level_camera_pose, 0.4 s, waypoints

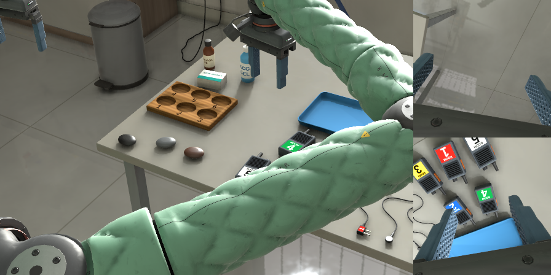R 78 769 1237, 0 100 -1, -70 1 72, 62. L -486 753 1428, 0 100 0, -90 0 44, 110. Camera 1015, -4 60 80, 100 7 0
R520692559500600499430501572062 L379688607500600500410500544110

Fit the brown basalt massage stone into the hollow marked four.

R497704566500600499468501595062 L378688607500600500410500544110
